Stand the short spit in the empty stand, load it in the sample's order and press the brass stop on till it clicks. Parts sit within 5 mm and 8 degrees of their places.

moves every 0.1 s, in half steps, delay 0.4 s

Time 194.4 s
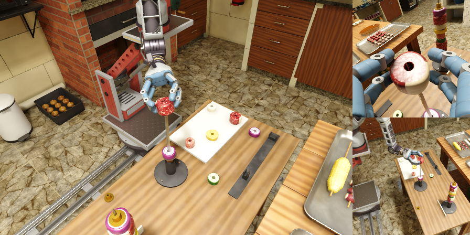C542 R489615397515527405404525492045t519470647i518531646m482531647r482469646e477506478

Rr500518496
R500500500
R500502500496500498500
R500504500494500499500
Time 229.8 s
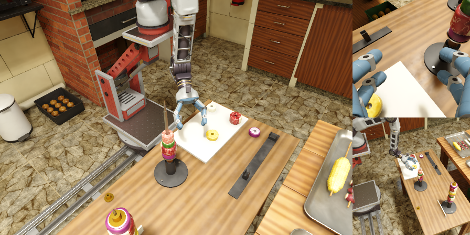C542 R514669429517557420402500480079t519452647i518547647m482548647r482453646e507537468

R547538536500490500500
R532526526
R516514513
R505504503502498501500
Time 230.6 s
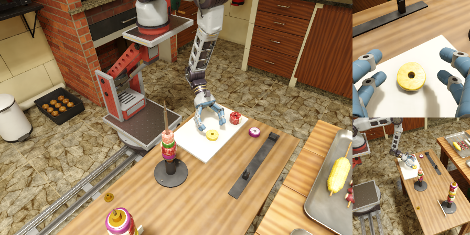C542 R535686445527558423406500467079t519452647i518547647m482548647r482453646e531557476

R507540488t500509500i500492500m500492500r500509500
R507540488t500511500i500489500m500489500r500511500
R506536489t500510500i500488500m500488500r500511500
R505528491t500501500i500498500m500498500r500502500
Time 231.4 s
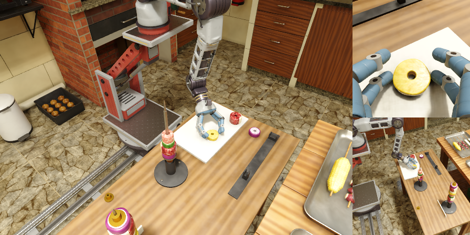C542 R537696441527559424406500466054t519465647i518536647m482536647r482465647e530566474

R499504502t500496502i500505502m500497501r500502501
Rt500494502m500497501
R499500502r500502500
R498482499m500495500r500503500
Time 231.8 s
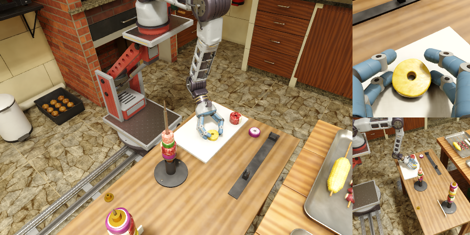C542 R537697441528558424406500466033t519474645i518524644m482534646r482467646e530568474

R498456499r500504500
R492430494500502500500m500494500r500505500
R483416489m500494499r500506499
R472410481500506500500m500493499
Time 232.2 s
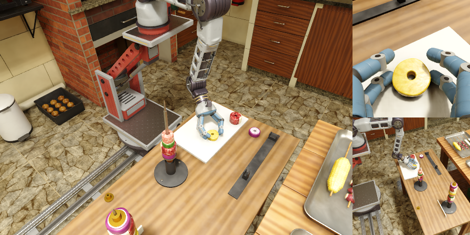C542 R537697441528558424406500466043t519470647i518529647m482534647r482466647e530567474

R462412473500508500500r500507499
R453414469498510499500m500492499r500507499
R450414467498510499500m500492498r500508499
R451412465500510500500m500491498
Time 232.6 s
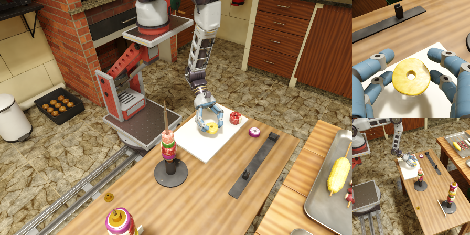C542 R535684440527558423406500467045t519470647i518530647m482534648r482466647e527554474

R451414465500510500500r500509498
R450414467498510499500m500491498
R450414467497510501500r500510498
R450414467499510502500m500490498
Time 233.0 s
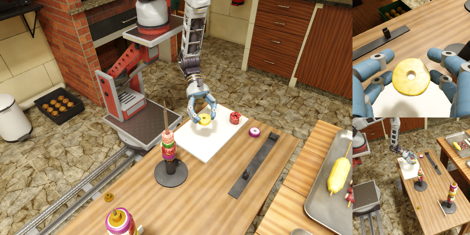C542 R524662433521558421403500474045t519470647i518530647m482533647r482466647e516534474

R451414465500510500500r500510498
R451414465500510500500
R451414465500510500500m500489497r500511498
R451412465498510499500
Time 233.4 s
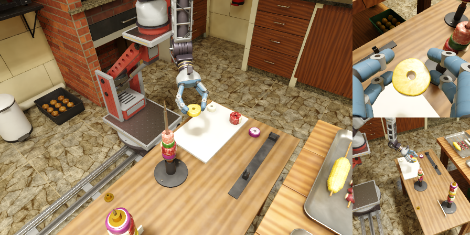C542 R514646426516557420402500480045t519470647i518530647m482533647r482467647e503515478

R451412465498510499500m500488497r500511498
R453418469500508500500r500512498
R457424470500508500500
R466442475499508502500
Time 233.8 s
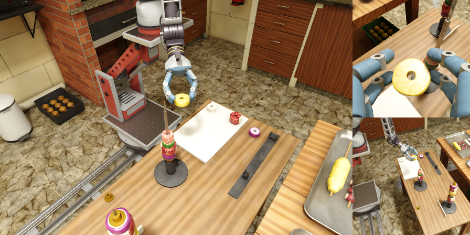C542 R501624418510557419401500489045t519470647i518530647m482533647r482467647e491498488

R477460483m500487498
R489480492500502500500r500513498
Rm500487497r500513497
Rm500486497
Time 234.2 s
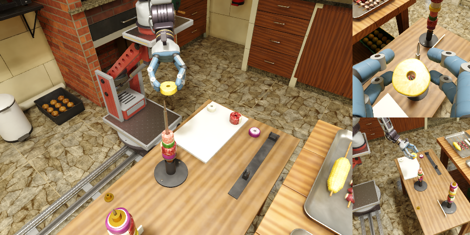C542 R491607411504557418400500495045t519470647i518530647m482533646r482467647e481486500

Rr500514497
hold
R500500496m500485497
R500498478r500514497
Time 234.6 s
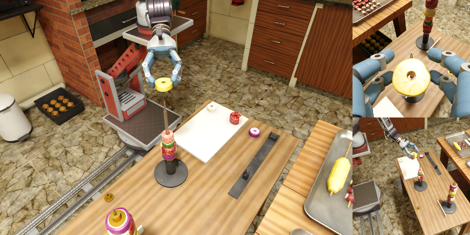C542 R489604410503557418400500496045t519470647i518530647m482533647r482468647e479484504

R503498456
R504500441m500484497
R503502438r500515497
R500520457
R501538480m500484496
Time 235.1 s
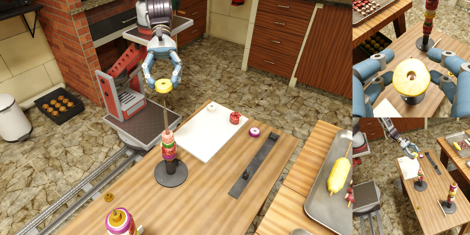C542 R489603406503557418400500496045t519470647i518530647m482533647r482468647e479484503

R501548494
R501548498m500483496r500516497
R500544500
R500534500
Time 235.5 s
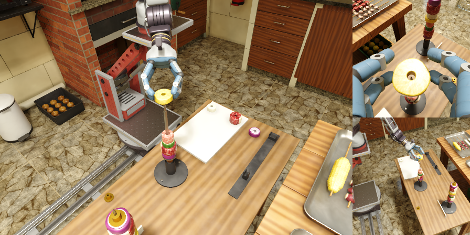C542 R489606396503557418400500496045t519470647i518530647m482532647r482468647e479489496

R500520500m500483496
Rr500517497
Rm500482496
hold
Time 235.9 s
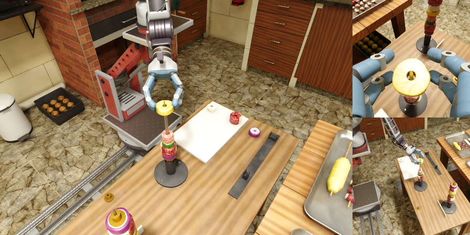C542 R490616395503557418400500496045t519470647i518530647m482532647r482468647e481495489

R501504503r500517496
R499522502
R500544500
R501566498m500481496r500518496
R500580500
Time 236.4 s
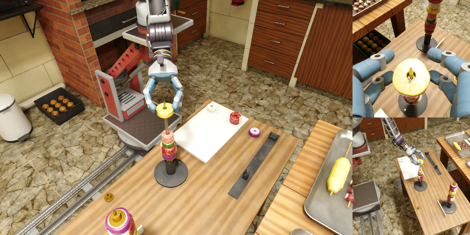C542 R490618395503557418400500496045t519470647i518530647m482532647r482468647e481497487

R500576500m500481495
R500562500
R500544500
R500530500m500480495
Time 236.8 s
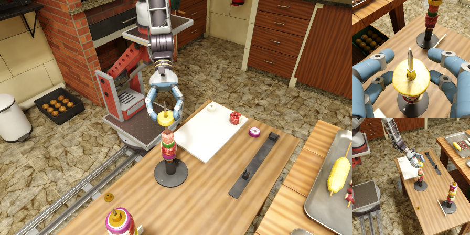C542 R490629395503557418400500496045t519470647i518530647m482532647r482468647e482503482

hold
R500504500r500519495
hold
hold
